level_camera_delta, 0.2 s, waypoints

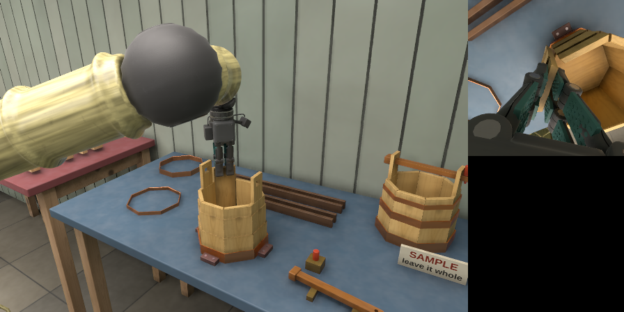R -40 385 873, 0 100 0, 20 0 -98, 8. Camera 563, -1 37 93, 100 3 0

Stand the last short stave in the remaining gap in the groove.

R500501498500500500492
